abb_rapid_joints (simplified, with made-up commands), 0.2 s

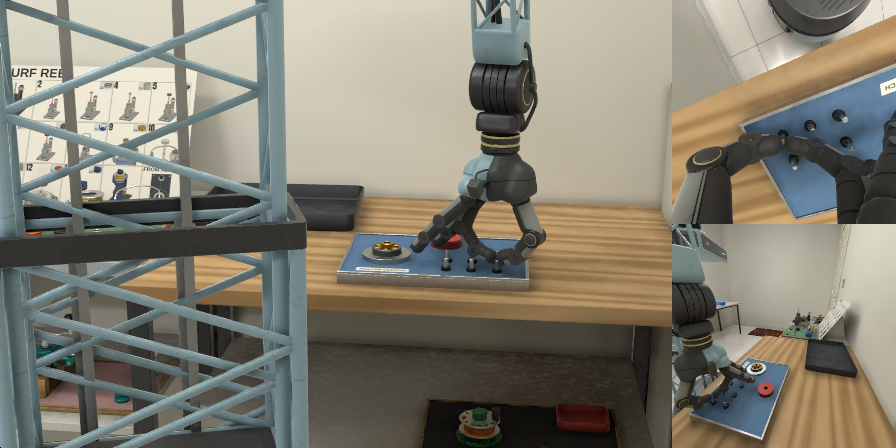R joints 68 76 5 96 -28 10 -84, 323 -547 37, 0 0 -100, 70 71 0, 2, tips 0 -15 158, 30 124 157, 0 11 160, -30 119 162. Torso joints 839. Camera -1277 19 580, 94 -18 -28, -19 -98 -1
MoveAbsJ [68.3,75.6,4.8,95.8,-28.2,9.9,-84.4], v10, fine, tool0;
g_MoveTo 2.0;
Set_thumb [0.0,-14.7,158.0];
Set_index [30.3,124.4,157.0];
Set_middle [0.0,10.6,160.4];
Set_ring [-30.3,119.4,161.6];
Set_torso [839.2];

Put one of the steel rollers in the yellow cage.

MoveAbsJ [68.3,75.5,4.8,95.8,-28.3,9.9,-84.4], v10, fine, tool0;
g_MoveTo 0.0;
Set_thumb [0.0,-10.7,158.0];
Set_index [30.3,125.2,157.2];
Set_middle [0.0,6.9,160.3];
Set_ring [-30.3,124.4,156.7];
